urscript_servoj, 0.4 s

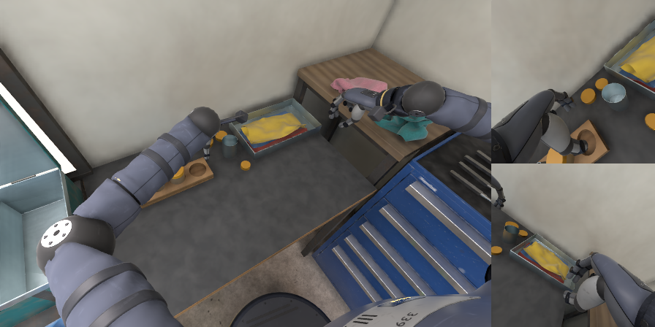R joints 75 67 -73 119 52 -59 48, 559 -252 214, 21 4 -98, 96 19 21, 23, tips 15 28 125, 24 66 126, 6 65 125, -10 40 66, -21 39 60. L joints 71 32 -76 87 42 -73 62, 654 143 107, 0 0 -100, -100 -8 0, 68, tips 15 -5 125, 24 -88 125, 7 -88 125, -10 -40 66, -21 -39 59. Torso joints 686. Base. Camera 170 213 665, 55 -26 -80, -33 -94 8
servoj([1.3020, 1.1729, -1.2683, 2.0808, 0.9073, -1.0292, 0.8367]) # right
rq_move(195) # right
set_thumb([0.015, 0.028, 0.125]) # right
set_index([0.024, 0.066, 0.126]) # right
set_middle([0.006, 0.065, 0.125]) # right
set_ring([-0.010, 0.040, 0.066]) # right
set_little([-0.021, 0.039, 0.060]) # right
servoj([1.2353, 0.5633, -1.3322, 1.5244, 0.7258, -1.2721, 1.0769]) # left
rq_move(75) # left
set_thumb([0.015, -0.005, 0.125]) # left
set_index([0.024, -0.088, 0.125]) # left
set_middle([0.007, -0.088, 0.125]) # left
set_ring([-0.010, -0.040, 0.066]) # left
set_little([-0.021, -0.039, 0.059]) # left
set_torso([0.686])
set_base([0.000, 0.000, 0.0000])

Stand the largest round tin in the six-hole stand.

servoj([1.3014, 1.1734, -1.2684, 2.0803, 0.9080, -1.0276, 0.8362]) # right
set_thumb([0.015, 0.027, 0.124]) # right
servoj([1.2688, 0.3717, -1.3639, 1.3516, 0.7068, -1.2863, 1.1154]) # left
rq_move(74) # left
set_middle([0.007, -0.088, 0.126]) # left
set_ring([-0.010, -0.041, 0.065]) # left
set_little([-0.022, -0.039, 0.060]) # left
set_base([0.000, 0.000, -0.0001])
